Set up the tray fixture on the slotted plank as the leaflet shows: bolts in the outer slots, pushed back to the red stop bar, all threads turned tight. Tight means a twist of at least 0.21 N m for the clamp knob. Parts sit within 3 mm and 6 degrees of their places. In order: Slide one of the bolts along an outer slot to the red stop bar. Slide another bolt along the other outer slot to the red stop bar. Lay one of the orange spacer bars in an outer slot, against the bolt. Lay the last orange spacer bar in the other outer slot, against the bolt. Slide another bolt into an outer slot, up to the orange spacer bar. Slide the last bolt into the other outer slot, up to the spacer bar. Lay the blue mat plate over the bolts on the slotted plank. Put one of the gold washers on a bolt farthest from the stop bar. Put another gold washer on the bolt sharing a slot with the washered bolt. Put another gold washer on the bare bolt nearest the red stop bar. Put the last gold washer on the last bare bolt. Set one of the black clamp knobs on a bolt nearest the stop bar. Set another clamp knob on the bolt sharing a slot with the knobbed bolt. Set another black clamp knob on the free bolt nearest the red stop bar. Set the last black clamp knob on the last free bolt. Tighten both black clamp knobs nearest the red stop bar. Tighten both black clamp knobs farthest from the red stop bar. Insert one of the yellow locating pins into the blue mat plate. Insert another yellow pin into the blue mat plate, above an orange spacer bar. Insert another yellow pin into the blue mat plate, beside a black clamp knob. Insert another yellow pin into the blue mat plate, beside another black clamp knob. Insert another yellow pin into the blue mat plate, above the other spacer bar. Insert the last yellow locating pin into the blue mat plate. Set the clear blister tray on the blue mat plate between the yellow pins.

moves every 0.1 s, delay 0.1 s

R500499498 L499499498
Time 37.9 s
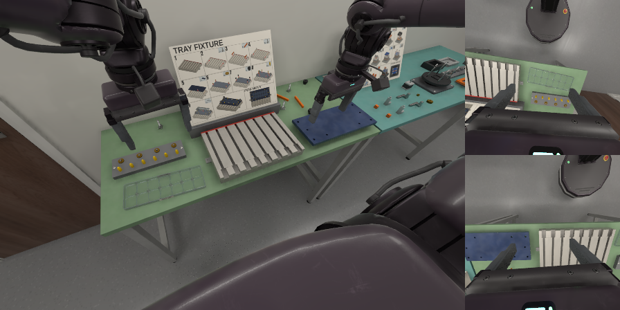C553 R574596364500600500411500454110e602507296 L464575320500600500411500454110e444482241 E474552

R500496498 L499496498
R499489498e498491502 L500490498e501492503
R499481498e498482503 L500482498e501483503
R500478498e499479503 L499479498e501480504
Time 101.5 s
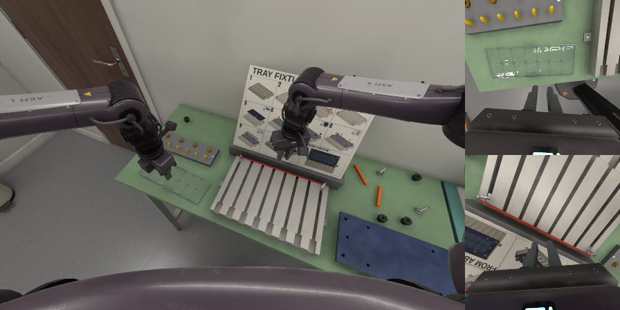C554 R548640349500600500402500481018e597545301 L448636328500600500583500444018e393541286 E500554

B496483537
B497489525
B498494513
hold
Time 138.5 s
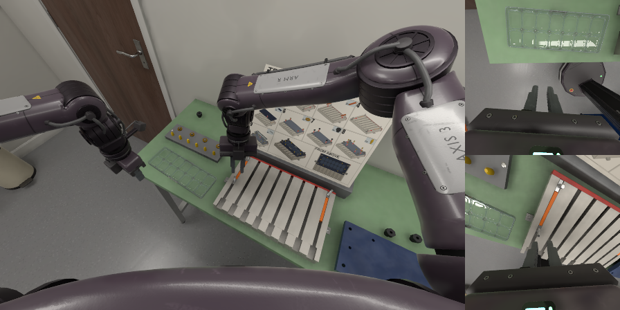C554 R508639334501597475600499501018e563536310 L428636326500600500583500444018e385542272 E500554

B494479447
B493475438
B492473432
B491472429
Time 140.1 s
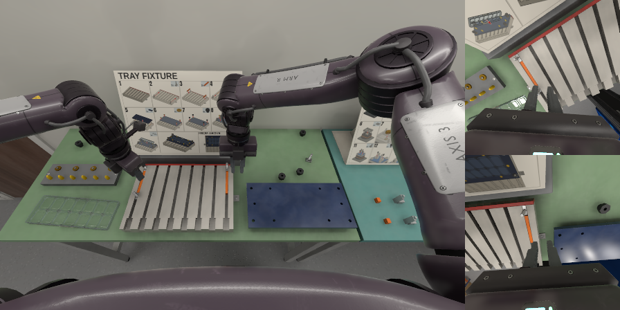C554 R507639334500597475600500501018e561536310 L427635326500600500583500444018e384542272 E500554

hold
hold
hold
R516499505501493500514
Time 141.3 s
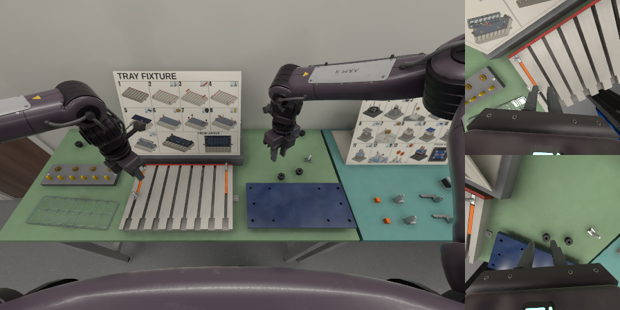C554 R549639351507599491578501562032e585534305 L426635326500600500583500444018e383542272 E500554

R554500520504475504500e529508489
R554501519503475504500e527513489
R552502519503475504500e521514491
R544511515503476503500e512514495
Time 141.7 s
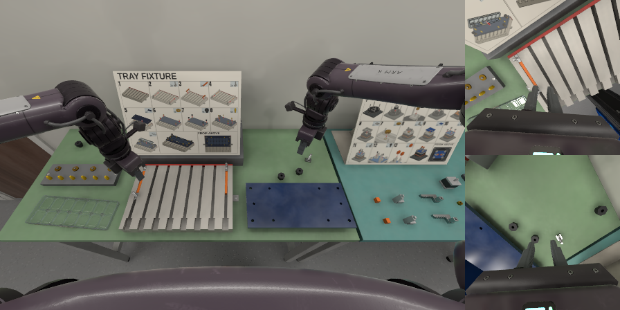C554 R572640361502600498549501587032e598539300 L426635326500600500583500444018e382542272 E500554

R532519511502478502500e506520499
R517524506501482501500e500524503 L500499499
R507524502500488501500
R502514499500494500500
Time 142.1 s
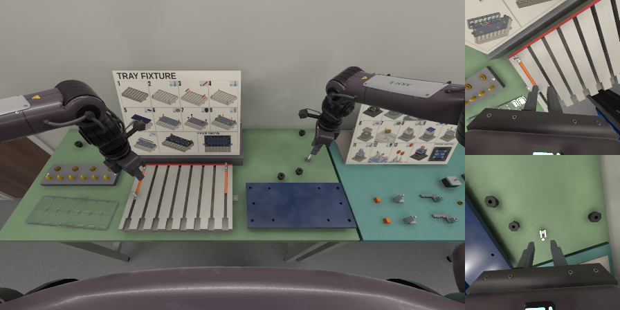C554 R582650365500600499524501597032e599546300 L426635326500600500583500444018e382542272 E500554

hold
hold
hold
R500513499
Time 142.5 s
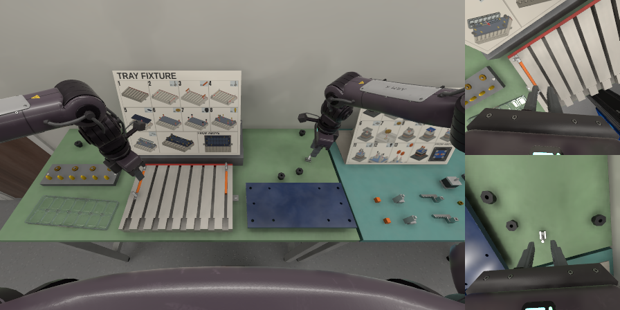C554 R582651365500600499523501597032e600547300 L426635326500600500583500444018e383542272 E500554

R500525500501500500500
R500522499
R500512499
hold
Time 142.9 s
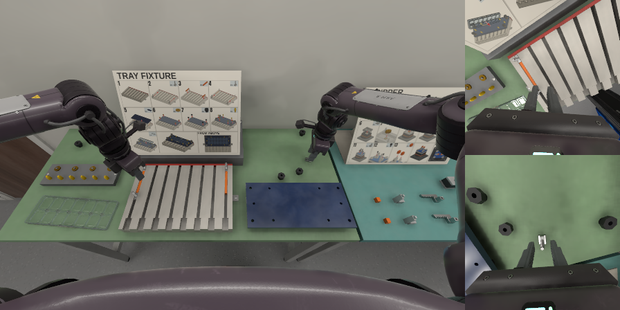C554 R582660365500600500523500597032e597552301 L426635326500600500583500444018e383542272 E500554

R500500498
hold
hold
R500500498500500500468
hold
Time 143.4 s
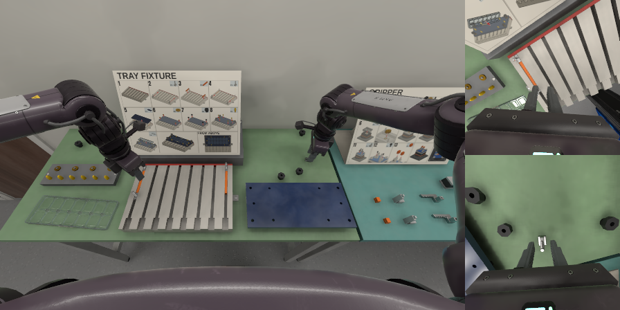C554 R582660365500600500522500597032e597552301 L426635326500600500583500444018e383542272 E500554

hold
hold
R500499499
hold
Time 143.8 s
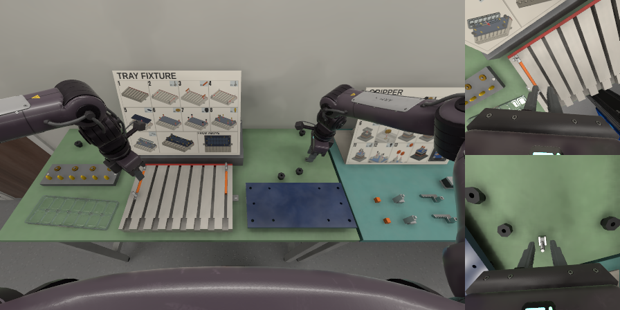C554 R582660365500600500523500597016e597552301 L426635326500600500583500444018e383542272 E500554

hold
hold
R500483498500502500500
R500467498500503500500
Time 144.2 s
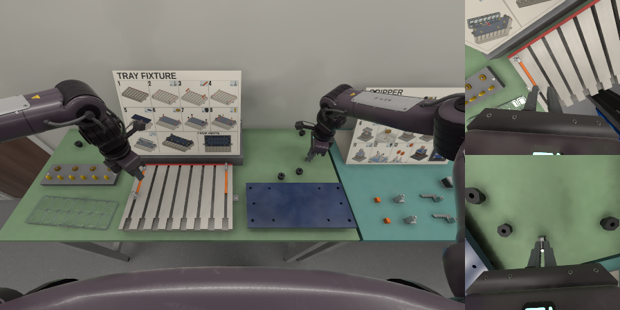C554 R582657364500600500524500597006e598550301 L426635326500600500583500444018e383542272 E500554

R497459497500504500500
R492460492500506500500
R478469481500511500500
R464482469499516500500
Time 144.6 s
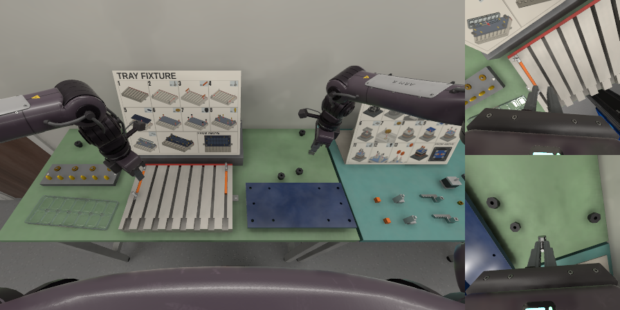C554 R579642363500600501531499595006e604542297 L426635326500600500583500444018e382542272 E500554

R456491463499518500500
R453497461500518500500
R452500460500518501500
R452500461500519501500e493503506
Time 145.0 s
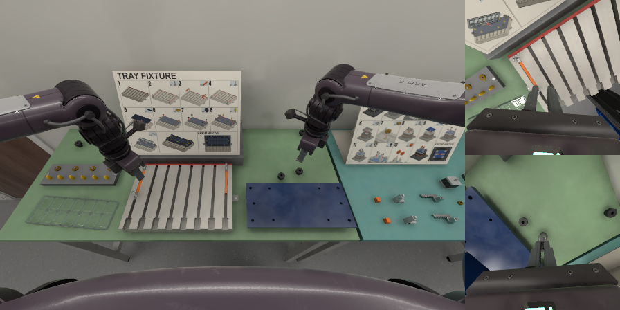C554 R559639346501600500556500583006e606543295 L426635326500600500583500444018e383542272 E500554

R453499461500519500500e487498510
R452499461499518500500e480495514
R453500460499518500500e478499515
R453499460500518500500e473505516
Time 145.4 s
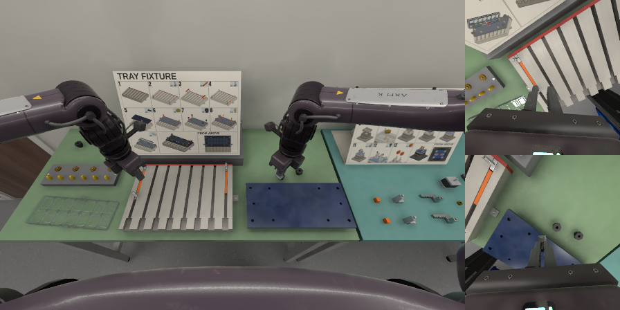C554 R538640329500600500577500564006e598543301 L426635326500600500583500444018e383542272 E500554

R452499460500518500500e470503517
R452499461500519501500e463497517
R453499461500519501500e458499516
R454501461500518500500e454497515
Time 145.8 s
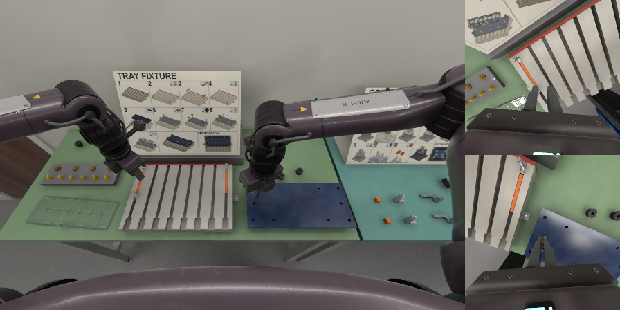C554 R517639312500600500591500540006e582542308 L427635326500600500583500444018e383541272 E500554

R457506463500518500500e452502512
R463512468500519500500e458512508
R476519479500519501500e472518504
R489522490500516501500e486518502
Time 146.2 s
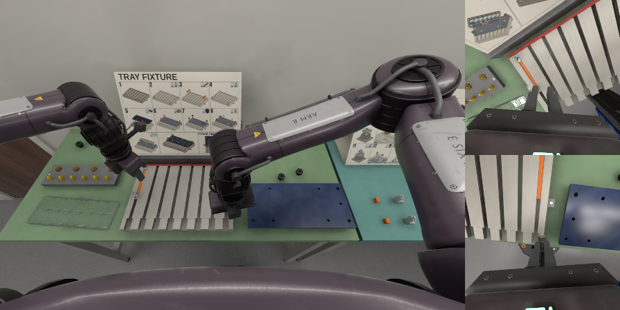C554 R499645296500600500600500510006e565547312 L427636326500600500583500444018e384542273 E500554

R498514496500510500500e494513501
R501504498
hold
hold
